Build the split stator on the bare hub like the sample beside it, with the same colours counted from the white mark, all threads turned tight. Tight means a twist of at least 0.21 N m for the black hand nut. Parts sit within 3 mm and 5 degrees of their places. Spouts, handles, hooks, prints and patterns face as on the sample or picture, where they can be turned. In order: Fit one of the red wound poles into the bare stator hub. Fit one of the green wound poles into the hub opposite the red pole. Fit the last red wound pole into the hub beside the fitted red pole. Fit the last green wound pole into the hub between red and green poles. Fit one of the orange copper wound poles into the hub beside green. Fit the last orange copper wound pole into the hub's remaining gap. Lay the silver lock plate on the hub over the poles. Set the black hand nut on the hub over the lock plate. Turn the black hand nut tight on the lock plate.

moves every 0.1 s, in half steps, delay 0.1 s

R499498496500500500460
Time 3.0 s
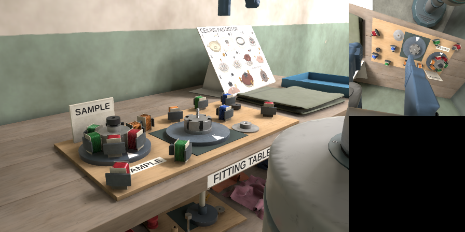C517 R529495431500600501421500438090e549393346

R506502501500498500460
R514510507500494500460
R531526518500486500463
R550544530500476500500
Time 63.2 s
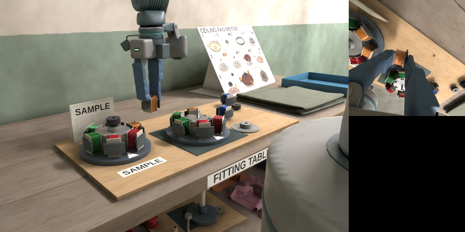C517 R488543440500600500559500581030e523418375

R609454492500520498500
R617476491500522498500
R615492491500522498500
R600502490500520498500
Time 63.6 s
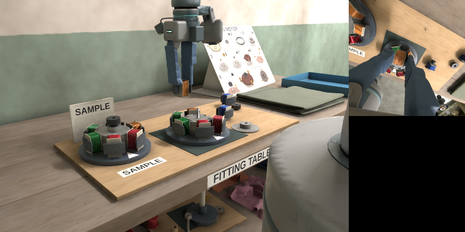C517 R512538439500600500570500571030e536410371

R582506492500516498500
R560522493500510498500
R540536495500506500500
R520544496500504500500
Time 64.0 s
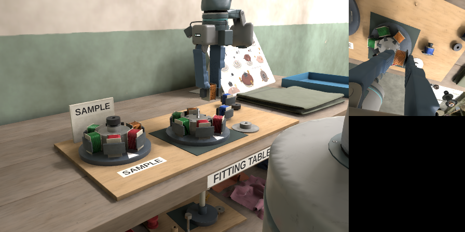C517 R525543438500600500576500565030e542410373

R505540497
R501528496
R499516496
R499506496
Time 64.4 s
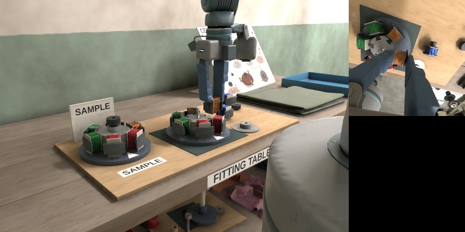C517 R526550438500600500577500564030e542413377

hold
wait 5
R500498498
R500502498502500498500
R500506498
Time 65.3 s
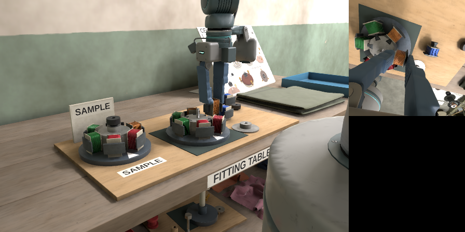C517 R526550438500600500577500564030e541414377

R500506498
R502506498
R502506498
R499506496
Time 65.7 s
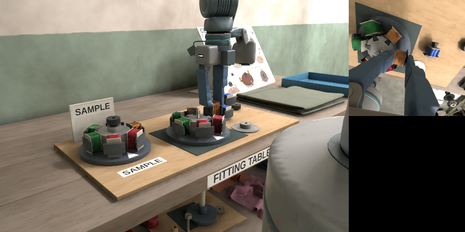C517 R526552438501600500577499564030e541415378

R500510498
R500508498
R500506498
R500506498
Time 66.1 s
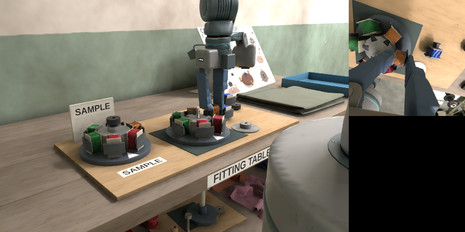C517 R526555438501600500577499564030e541416379

R500508498
R500508498
R500506498
R500504498
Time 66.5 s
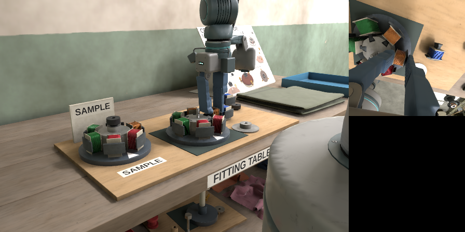C517 R526557438501600500577499564030e540418381

hold
hold
hold
R502496498500500500510
R502494500500500500509
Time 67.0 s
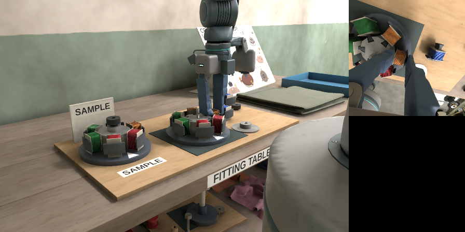C517 R526558438501600500577499564030e540418381

hold
hold
hold
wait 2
R502486498
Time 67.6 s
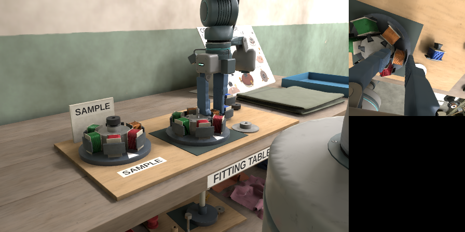C517 R526557438501600500577499564040e540418381

R502474500500498500500
R506458499500490500500
R510450498500480500500
R516456498500464500500
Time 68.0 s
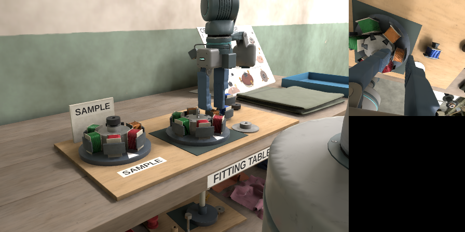C517 R527551439501600500573499568040e542414377

R522470499500448500500
R529486500500434500500
R531498501500424502500
R533514501500418502500
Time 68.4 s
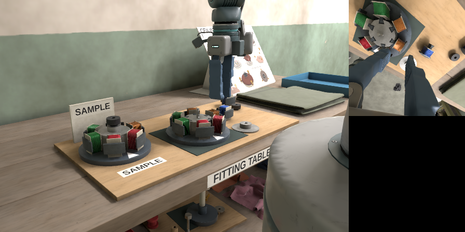C517 R533546439501600501540499592040e546412376

R533526499500418500500
R532540497500422500500
R529546500500428500500
R526544498498442500500
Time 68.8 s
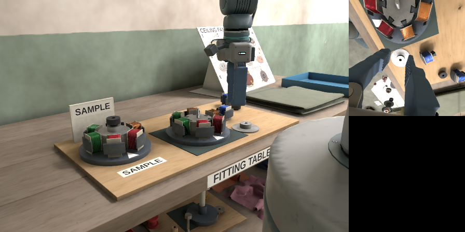C517 R539553440500600500483500599040e549416380

R520534500500454500500
R512524497500470500500
R505514497500482500500
hold
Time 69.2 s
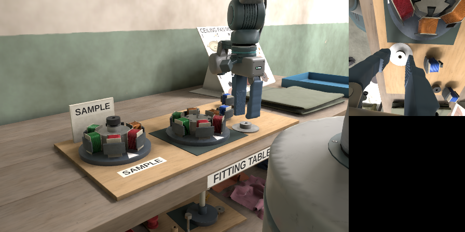C517 R543561440500600500455500589040e550419384

R502498498
hold
hold
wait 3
R500502500
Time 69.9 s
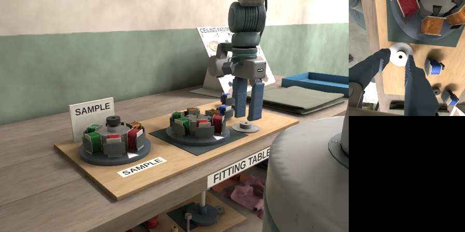C517 R543561440500600500453500588040e550419384

R502508500
R502514500
R502516498
R499516496
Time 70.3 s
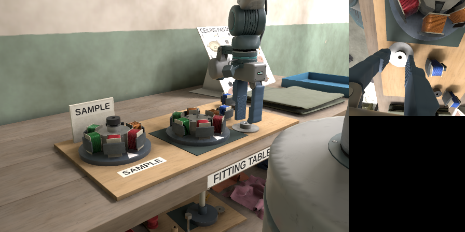C517 R544564440500600500453500588040e550422386

R499514496
R500510498
R500506498
R501502496
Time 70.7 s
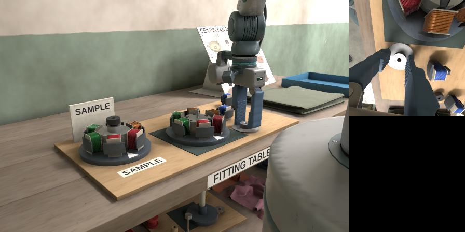C517 R544567440500600500453500588040e550423387

R501500494
hold
R501498496
R501498496500500500481
hold
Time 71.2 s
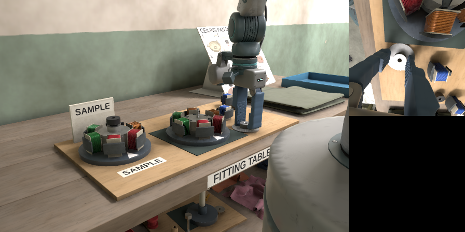C517 R544567440500600500453500588040e550423387

R500498498
hold
hold
hold
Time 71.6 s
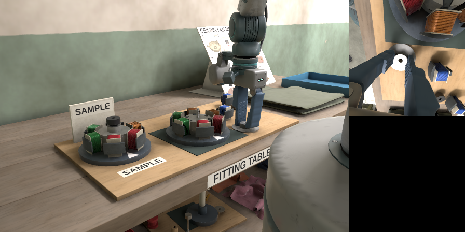C517 R544567440500600500453500588030e550423387

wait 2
R500486498
R497470497500498500500
R492442493500488500500
R483420489500474500500
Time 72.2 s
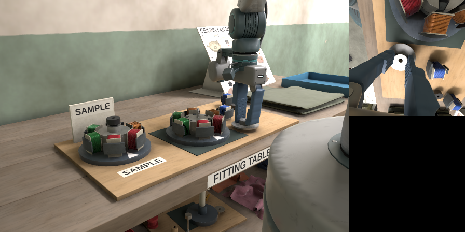C517 R543562440500600500450500587030e550419384

R470412484500454500500
R456420477500436500500
R445442473500422500500
R441464472498412500500
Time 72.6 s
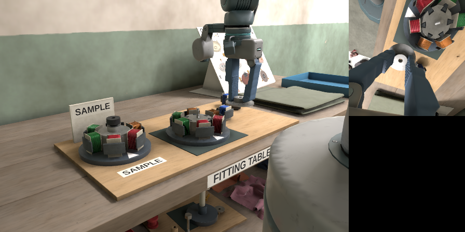C517 R535546436500600501418500557030e546409373

R440484470498410500500
R440494470498410502500
R438496471498408502500
R440496470500410502500
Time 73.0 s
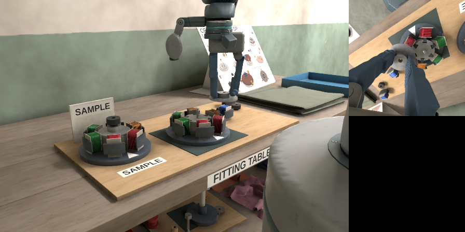C517 R522544430500600500400500493030e540408370

R444498471500416500500
R451498474500426500500
R461502482498444500500
R474508485498460500500
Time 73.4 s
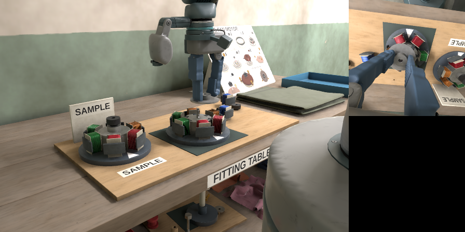C517 R511545425500600500418501443030e535407367

R486514491500478500500
R495512495500492502500
R500506498500498502500
hold
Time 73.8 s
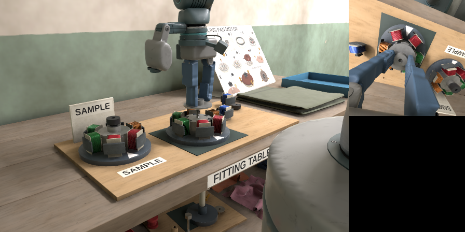C517 R509548424500600500424500435030e533409369

hold
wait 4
R499498496
R499502496500500498500
R499504496
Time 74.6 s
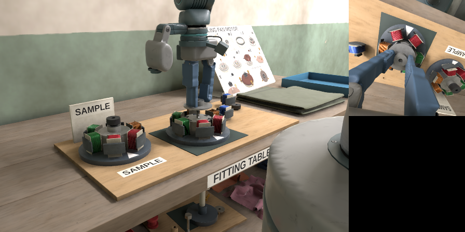C517 R509548424500600500424500435030e533409369

R500506498
R500506498
R500508498
R500508498
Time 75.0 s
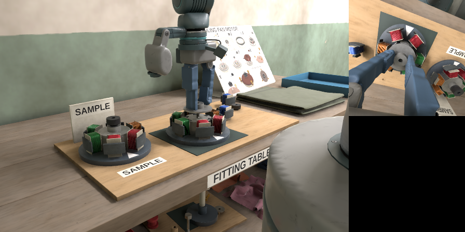C517 R509550424501600500424500435030e532410370

R500508498
R500506498
R502506498
R502506498
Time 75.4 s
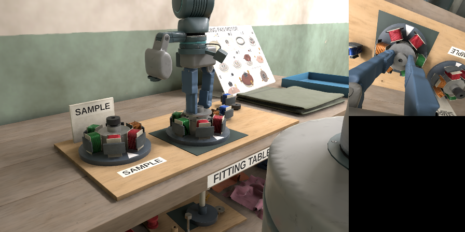C517 R509553424500600500424500435030e532412372

R499508496
R499508496
R500506498
R500504498
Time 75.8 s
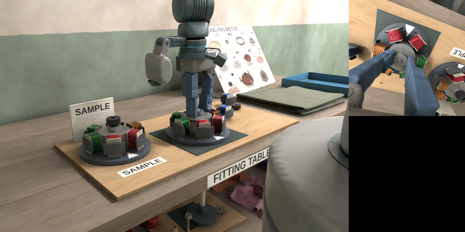C517 R509555424501600500424500435030e531413373

hold
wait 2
R502498498500500500510
hold
hold
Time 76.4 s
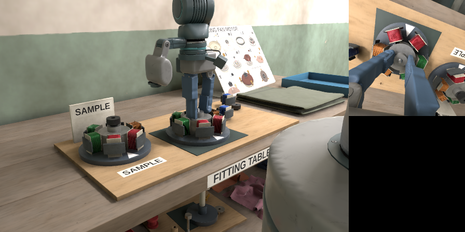C517 R509556424500600500424500435030e531413373

hold
hold
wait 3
R497494495
R494490493
